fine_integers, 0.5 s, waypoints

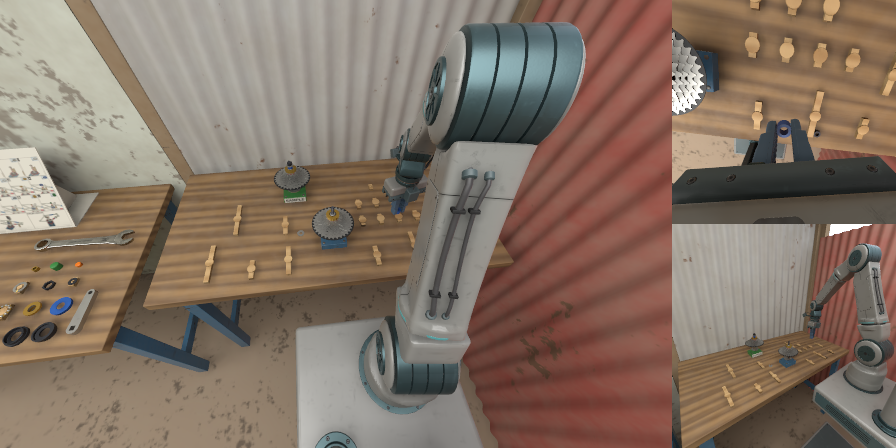R 460 -104 175, 1 0 -100, 23 -97 1, 16. Base. Head -7 52. Camera -3 141 732, 61 -7 -79, -12 -99 0
45973,-10397,17486,31142,3675,121,1598,0,0,0,-1186,9135

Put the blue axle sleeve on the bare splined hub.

49103,8228,21004,30511,7623,187,0,13,0,1,-1178,9138
